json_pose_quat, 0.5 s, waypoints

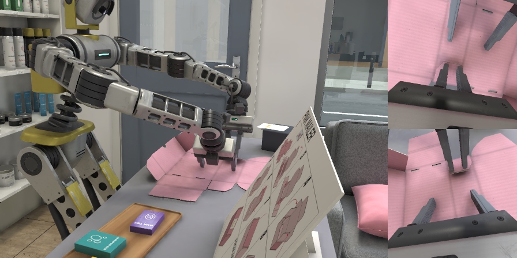R 545 -147 18, 2 67 -74, 100 -3 0, 84. L 575 -69 32, -1 -37 -93, -100 3 0, 20. Base. Camera 706 -1183 392, -22 94 -25, 97 23 3
{"right": {"position": [0.545, -0.147, 0.018], "rotation": [0.251, -0.668, -0.650, -0.259], "gripper": 0.084}, "left": {"position": [0.575, -0.069, 0.032], "rotation": [0.133, 0.682, -0.707, 0.130], "gripper": 0.020}, "base": [0.000, 0.000, 0.000]}

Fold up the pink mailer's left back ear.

{"right": {"position": [0.544, -0.146, 0.000], "rotation": [0.244, -0.670, -0.655, -0.252]}, "left": {"position": [0.576, -0.075, 0.027], "rotation": [0.141, 0.681, -0.705, 0.136]}}
